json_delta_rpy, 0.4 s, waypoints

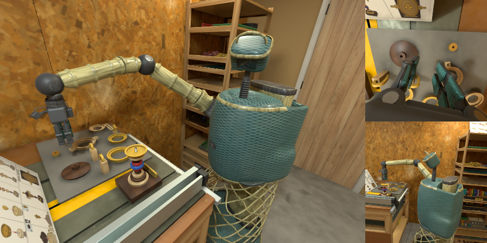R 897 -96 1020, 0 0 -100, 17 -99 0, 42. Base. Camera 658 668 1401, -34 -84 -41, -93 36 4

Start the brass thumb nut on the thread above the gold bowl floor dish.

{"arm": {"position": {"x": 81.2, "y": -69.6, "z": -62.5}, "rotation": {"roll": -0.3, "pitch": -0.5, "yaw": -6.3}}}
